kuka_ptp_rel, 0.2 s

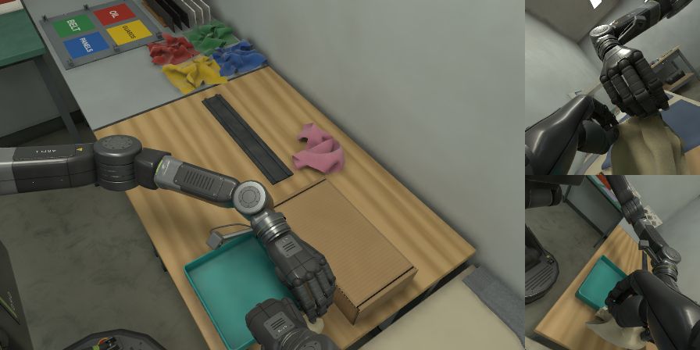R joints 122 74 -115 99 -44 72 106, 416 -314 150, 7 8 -99, 0 100 8, 0, tips 15 52 120, 21 56 125, 3 57 125, -13 52 122, -28 54 110. L joints 81 -11 -77 49 136 -35 -69, 508 -311 150, 0 -66 -75, 0 75 -66, 0, tips 16 -47 121, 21 -60 125, 4 -55 124, -13 -54 122, -28 -55 110. Torso joints 258. Base. Camera 286 -503 841, 35 55 -76, 84 -54 0

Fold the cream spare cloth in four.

R: PTP_REL {A1 -0.44, A2 0.38, A3 0.10, A4 -1.11, A5 0.03, A6 0.82, A7 -1.22}
L: PTP_REL {A1 -2.65, A2 -1.71, A3 3.28, A4 -2.48, A5 0.64, A6 -0.75, A7 -4.53}
